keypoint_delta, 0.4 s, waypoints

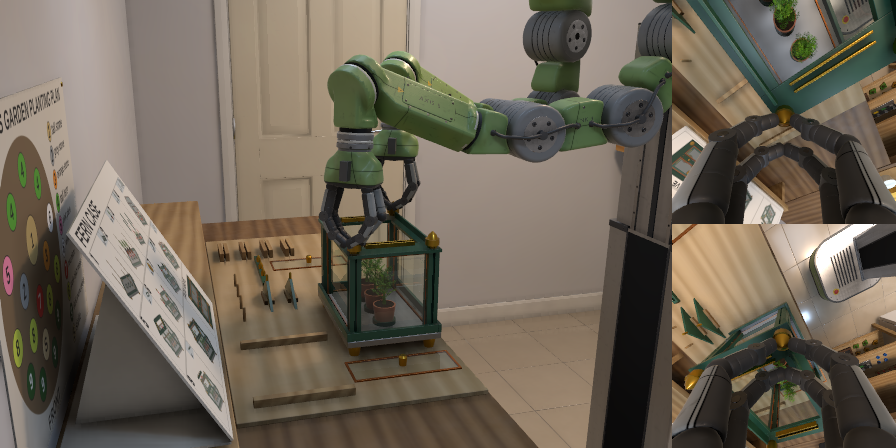R 113 324 1293, -2 100 -8, 98 1 -22, 10, tips 18 -14 146, 18 12 145, -18 6 143, -18 -5 143. L 23 324 1049, -4 100 -7, 93 1 -37, 10, tips 18 13 146, 18 -13 146, -18 -5 143, -18 5 143. Base. Camera 550, 0 27 96, 100 1 0

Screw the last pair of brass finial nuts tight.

R494503504508500523466499499t501520491i500472485m500480489r500520489 L495503507468500504512501521t500481491i500529484m500521488r500479488 B500500500
